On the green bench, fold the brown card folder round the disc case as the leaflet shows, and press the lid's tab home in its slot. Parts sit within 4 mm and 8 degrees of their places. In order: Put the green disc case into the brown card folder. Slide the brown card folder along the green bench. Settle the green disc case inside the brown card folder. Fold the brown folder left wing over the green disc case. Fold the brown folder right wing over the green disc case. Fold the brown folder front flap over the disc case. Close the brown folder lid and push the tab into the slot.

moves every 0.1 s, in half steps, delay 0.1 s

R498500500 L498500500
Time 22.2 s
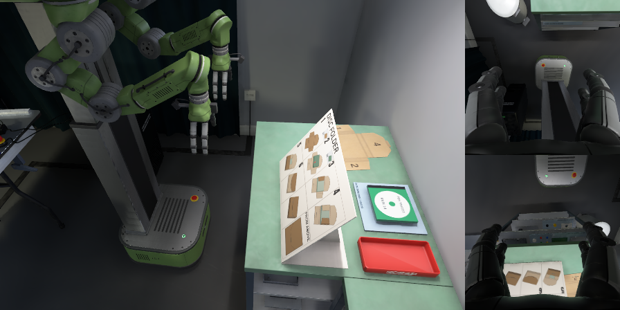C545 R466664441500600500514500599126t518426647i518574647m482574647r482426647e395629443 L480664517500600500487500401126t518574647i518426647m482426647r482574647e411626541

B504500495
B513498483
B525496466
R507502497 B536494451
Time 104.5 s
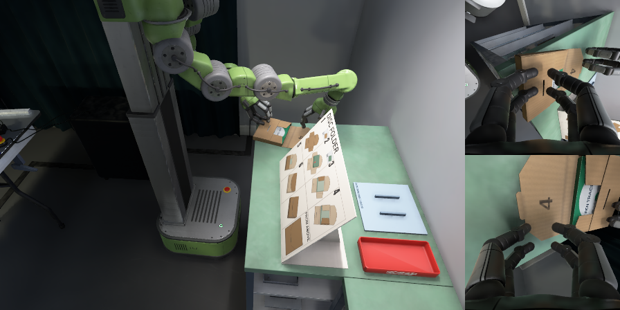C545 R571702498465593515415462536033t518474647i518523647m482522646r482478646e518632473 L525703513562574474568433471014t518515647i518485647m482485647r482515647e433665584

R479470507501500504500t500509497
R473472510500500502500t500510497
R467474511500500500500
R466480513497502496500t500510498
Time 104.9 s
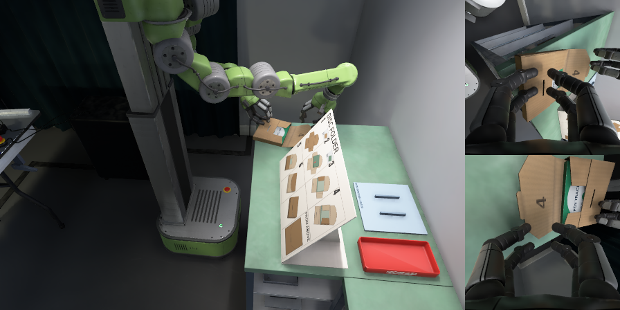C545 R569695500466593515415462536032t519475646i518523647m482522646r482478646e514632473 L525703513562574474568433471014t518515647i518485647m482485647r482515647e433665584

R468486513497502496500t500510498
R471490510500500498500
R484494504500500498500
R505496495497500494500t500503500 Lm500488503
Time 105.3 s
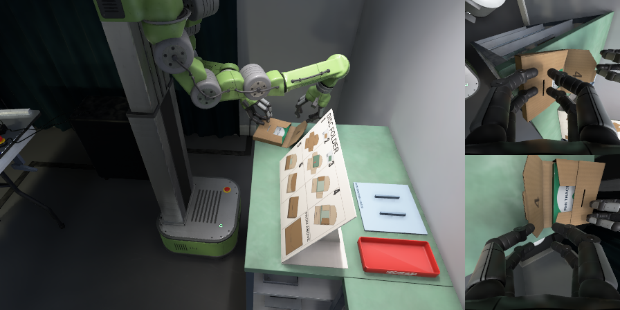C545 R564691502470594513413467537024t519483645i518523647m482522646r482478646e508634473 L525703513562574474568433471014t518515647i518485647m482485647r482515647e433665584

R526506482495500491500t500500501
R542522468494500489500t500497501
R539540452496500488500t500494501
R525554440496502488500t500494501
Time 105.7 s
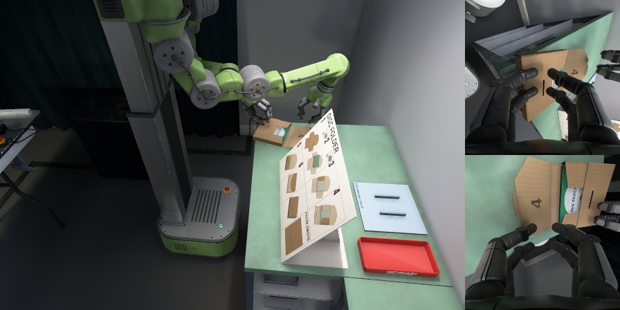C545 R570694497476597510411474538024t519483645i518523647m482522646r482478646e510636472 L525703513562574474568433471014t518515647i518485647m482485647r482515647e433665584

R509562440497502490500
R497564452
R491554469
R493532483
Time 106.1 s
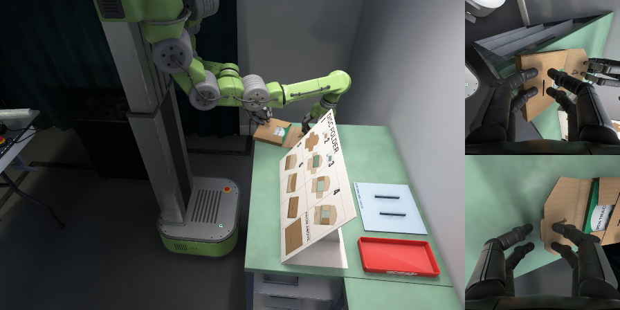C545 R572707486480598509410479539029t519478646i518523647m482522646r482478646e508643467 L525703513562574474568433471014t518515647i518485647m482485647r482515647e433665584

R497512494
Rm500501500
hold
Rt500499500
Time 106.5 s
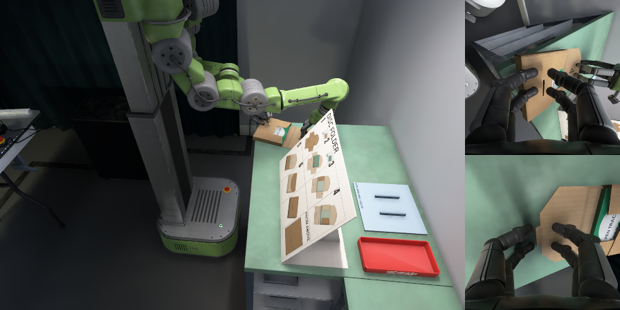C545 R571709485481598508410479539029t519478646i518523646m482523646r482478646e507644467 L525703513562574474568433471014t518515647i518485647m482485647r482515647e433665584

hold
R492500501500498500500
R483498507t499499501
R481496509499498496500
R489498506497500490500
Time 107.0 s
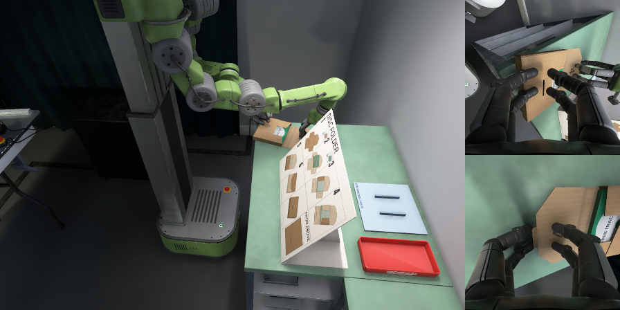C545 R569709486482598508410481538031t518476647i518523646m482523646r482476647e504646468 L525703513562574474568433471014t518515647i518485647m482485647r482515647e433665584

R494502501494500487500t500501500
R496506501494500485500e470516502
R494508501494500485500t501503499m500499500 Le500506500
R494508501494500485500i500501501
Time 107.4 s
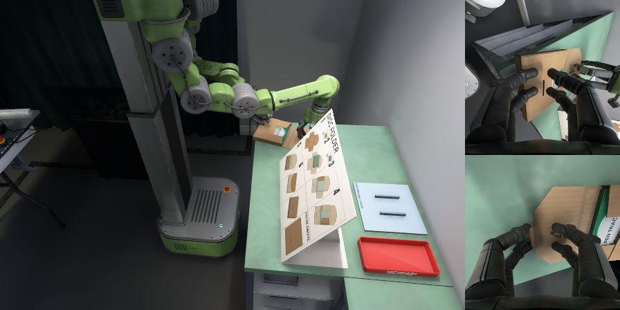C545 R569709486492600504408491539032t518474648i518522646m482523646r482475647e498649468 L525703513562574474568433471014t518515647i518485647m482485647r482515647e433665584

R494508501494500485500t500504499r500503500
R494504501494500485500t500504499i500502502m500500501r500504499e466514501
R492502503494500485500i500502502m500500501r500505499
R490500503494500487500t500505499i500503502 Li500490503
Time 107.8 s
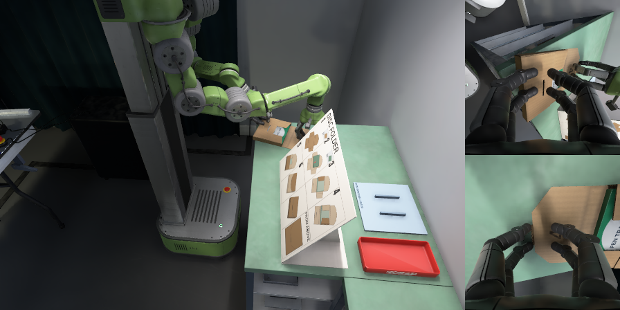C545 R568709487502600499408503539030t518475647i518521646m482522646r482476647e492653468 L525703513562574474568433471014t518515647i518485647m482485647r482515647e433665584

R490502503497500490500m500501501
R488502504t500505498i500504501r500504499
R488500504
R490502503501500504500i500501499m500500499 Lm500489503
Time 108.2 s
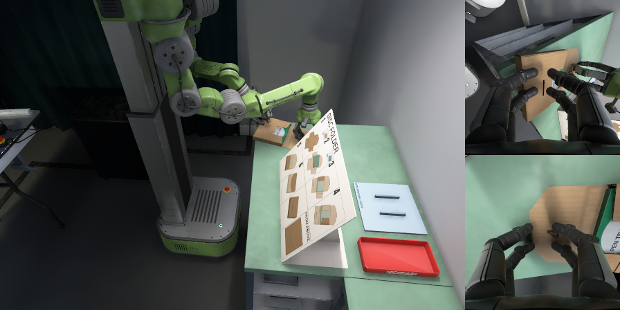C545 R566709487507600498408507538029t518479646i518524648m482523647r482476647e488655468 L525703513562574474568433471014t518515647i518485647m482485647r482515647e433665584

R494506501503500508500i500499499
R498506500506500513500t500501500
R498508498504502514500t500499500
R500506498503500508500t500498501r500504499
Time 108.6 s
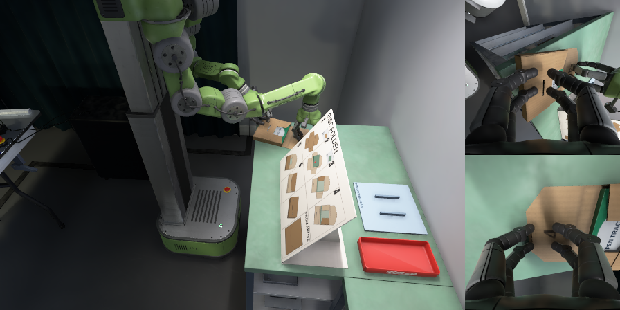C545 R566710488500600500408500539028t518480646i518524647m482523646r482477646e491653468 L525703513562574474568433471014t518515647i518485647m482485647r482515647e433665584

R500502498t500497501
R502498498
R506496497500500502500
R511496494501500504500
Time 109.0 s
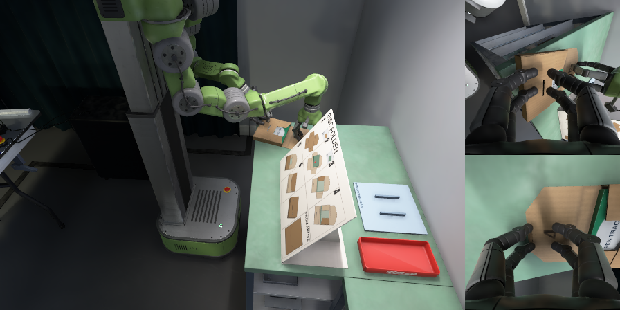C545 R566709487499600501408499539030t518477647i518523647m482523646r482479646e492652468 L525703513562574474568433471014t518515647i518485647m482485647r482515647e433665584

R519498491504500512500r500500501
R524500486509500521500
R520498483510500525500r500498501
R503498479509500519500r500498500 Lm500489504
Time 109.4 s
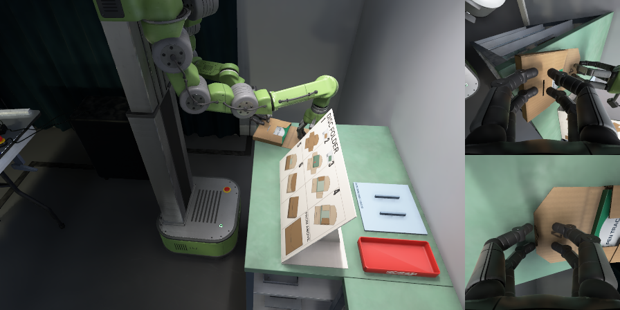C545 R570709485486599506409485538030t518477647i518523647m482523646r482479647e503646467 L525703513562574474568433471014t518515647i518485647m482485647r482515647e433665584

R493498481506500511500r500498500
R492500487
hold
Lm500489503
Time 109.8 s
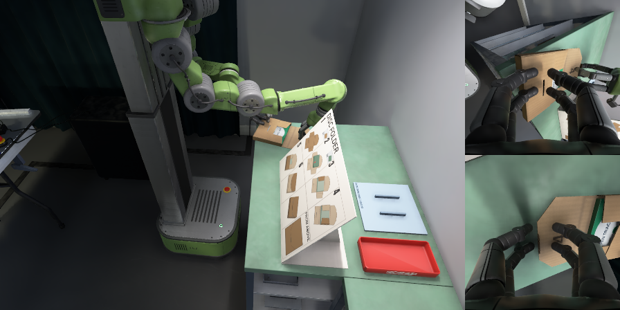C545 R569709482481598508410480538030t518477647i518523647m482523646r482477646e504645466 L525703513562574474568433471014t518515647i518485647m482485647r482515647e433665584

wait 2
R500500498
hold
R497500496i500499500
hold
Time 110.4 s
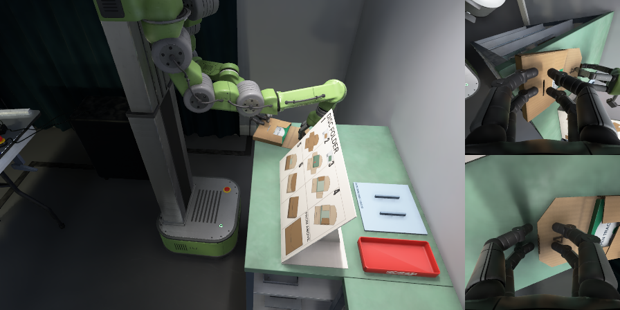C545 R569709482481598508410480538030t518477647i518523647m482523646r482477647e504645466 L525703513562574474568433471014t518515647i518485647m482485647r482515647e433665584

hold
hold
R490500501
R482498501500500502500
R482492501
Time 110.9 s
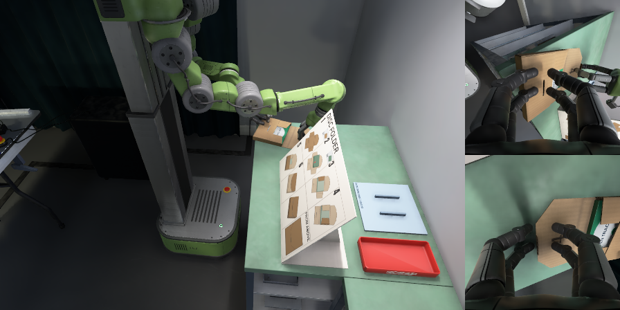C545 R567709482481598508410479538029t518477647i518523647m482523646r482477647e502646466 L525703513562574474568433471014t518515647i518485647m482485647r482515647e433665584

R488484500503500504500
R484482500503500506500 Lm500488502
R475482498
R467478497
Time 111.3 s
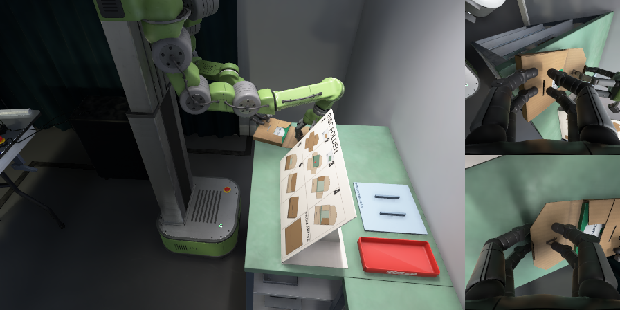C545 R563706482479597509410477538030t518477647i518523647m482523646r482477647e500645465 L525703513562574474568433471014t518515647i518485647m482485646r482515647e433665584

R463470495
R453458497500500498500
R445452500497500496500
R436456505e437482497 Le498502500
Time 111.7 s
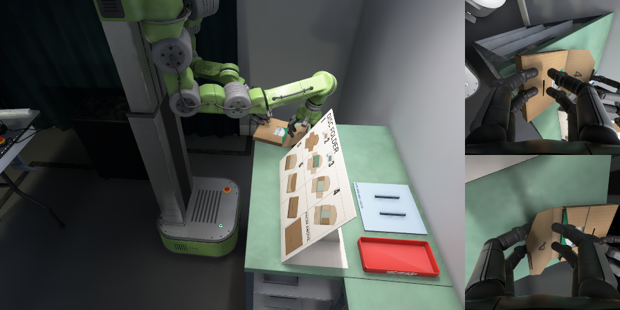C545 R554698482481598509410479538030t518477647i518523647m482523646r482477647e490645464 L525703513562574474568433471014t518515647i518485647m482485646r482515647e433665584

R430466508498500500500e437480497 Le498504500
R427476515498500500500t500501500 L498508500m500488503
R428486521498500498500
R429496525497498496500 L498508502i500489502
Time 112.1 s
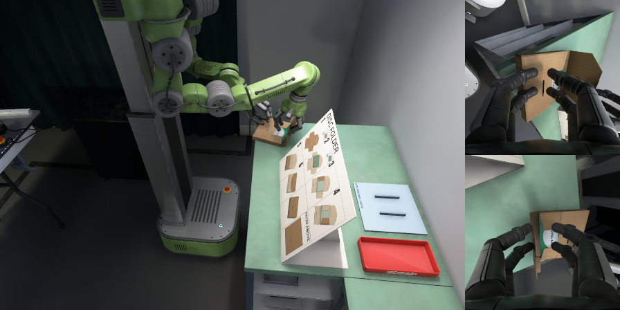C545 R539692485484598507409482538030t518476647i518523647m482523646r482476647e476643464 L525703513562574474568433471014t518515647i518485647m482484646r482515647e433665584

R429506527497500496500 L496508503m500490503
R433516526497500496500r500502499 L494508503i500490502
R441526525497500496500
R456532519r500503500 L492508503i500491502m500491503
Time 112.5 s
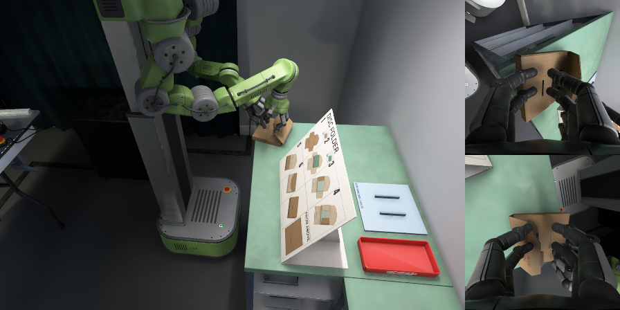C545 R526695490488599505409487539029t518477647i518523647m482523646r482476646e462648462 L525703513562574474568433471015t518515647i518484647m482483647r482515647e433665584

R470534515500500498500r500503500e471520494
R481528511e481512495 Li500492502
R487520508 Lm500492503
R492512503
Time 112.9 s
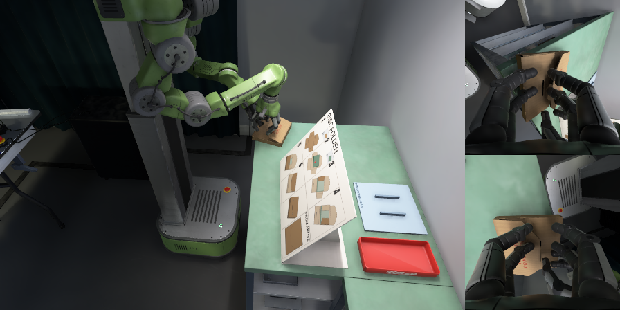C545 R521700493489599505409488539029t518477647i518523647m482523646r482478647e458651461 L525703513562574474568433471015t518515647i518484647m482484647r482515647e433666584

R496508501
Li500493502
R500502500 Lm500492503
hold
